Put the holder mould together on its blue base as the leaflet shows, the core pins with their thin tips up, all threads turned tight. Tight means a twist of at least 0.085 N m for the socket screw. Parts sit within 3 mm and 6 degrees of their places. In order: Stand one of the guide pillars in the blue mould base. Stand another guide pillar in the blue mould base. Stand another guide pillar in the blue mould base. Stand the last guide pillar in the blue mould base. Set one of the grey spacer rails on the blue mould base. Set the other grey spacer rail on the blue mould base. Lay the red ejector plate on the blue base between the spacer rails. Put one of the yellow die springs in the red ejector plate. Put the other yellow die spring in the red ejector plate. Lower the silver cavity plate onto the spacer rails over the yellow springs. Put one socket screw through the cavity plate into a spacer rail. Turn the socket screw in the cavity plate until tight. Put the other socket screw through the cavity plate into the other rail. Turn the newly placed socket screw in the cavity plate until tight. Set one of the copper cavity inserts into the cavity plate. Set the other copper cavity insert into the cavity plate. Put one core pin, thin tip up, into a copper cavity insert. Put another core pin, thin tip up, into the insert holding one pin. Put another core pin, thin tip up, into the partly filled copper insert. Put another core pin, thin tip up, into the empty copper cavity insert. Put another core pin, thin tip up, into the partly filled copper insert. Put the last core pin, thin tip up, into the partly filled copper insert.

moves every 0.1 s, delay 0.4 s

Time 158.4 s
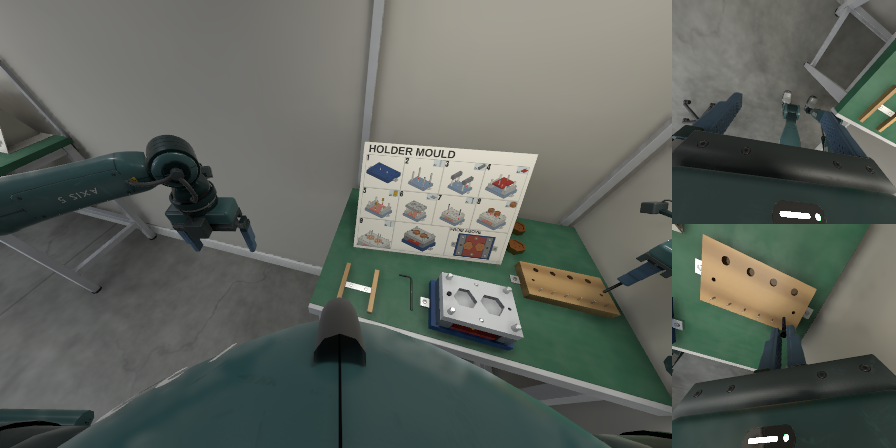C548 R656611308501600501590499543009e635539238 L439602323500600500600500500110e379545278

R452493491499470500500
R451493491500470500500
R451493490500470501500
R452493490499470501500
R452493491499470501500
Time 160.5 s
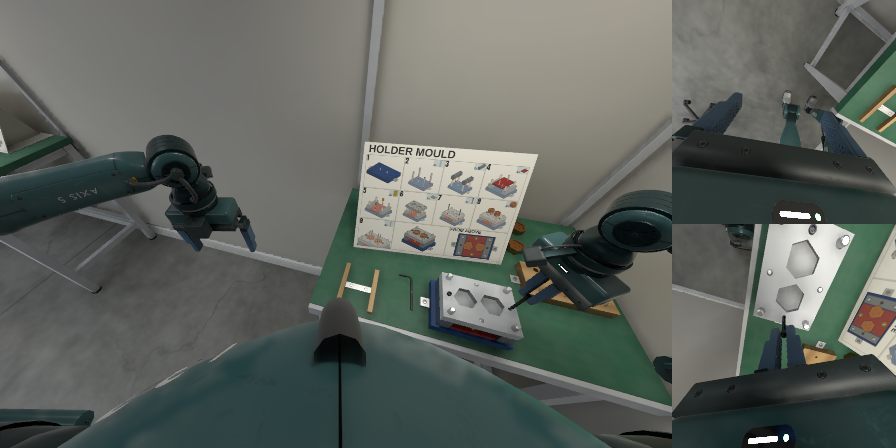C548 R594606296500600500475500597009e635537235 L439602323500600500600500500110e379545278

R500506500
R500504500
hold
hold
R500509500
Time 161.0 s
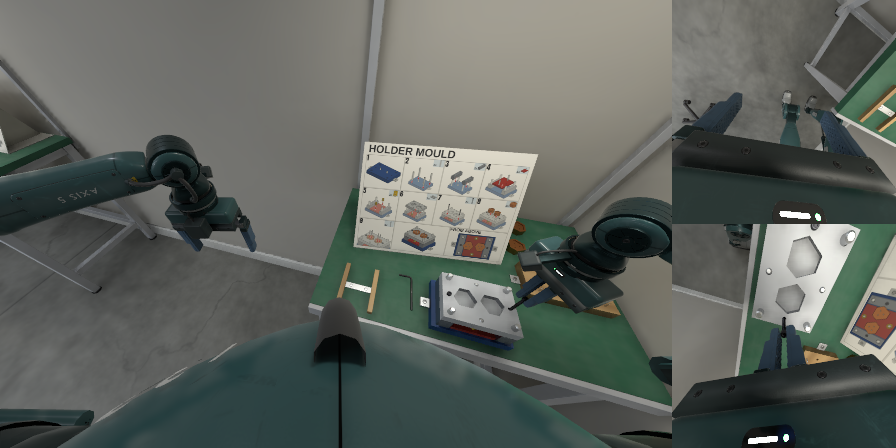C548 R594609296500600501475500597009e635538235 L439602323500600500600500500110e379545278

R500519500
R500522500
R500519500
R500514500
R500509500
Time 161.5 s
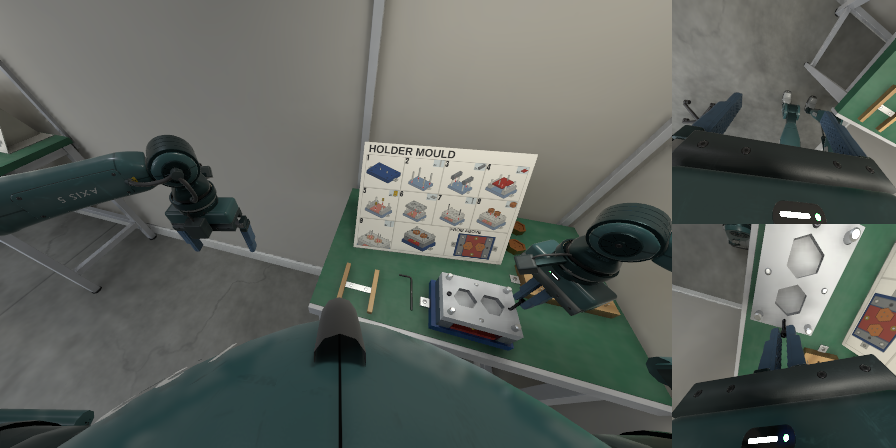C548 R594612296500600500475500597009e635538236 L439602323500600500600500500110e379545278

hold
hold
R500502499499522501500
R500502500499545501500
R500502500500554500500
